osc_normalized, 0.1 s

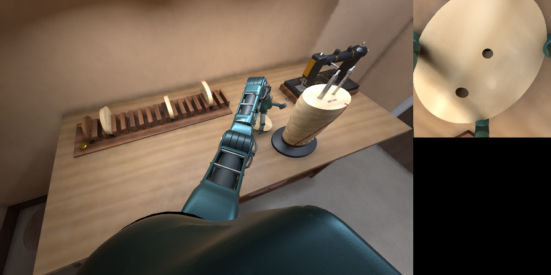R 392 -554 20, 0 -1 -100, -6 100 -1, 130, tips 0 -77 157, 62 36 156, -62 36 156. Base. Head -36 54. Camera 89 -43 623, 48 -35 -81, -59 -81 0

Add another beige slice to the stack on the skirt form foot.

[0.002, -0.001, 0.032, 0.000, 0.000, 0.000, -0.55, 0.000, 0.000, 0.000, 0.000, 0.000, 0.000, 0.000, 0.000, 0.000, 0.000, 0.000, 0.000, 0.000, 0.000]
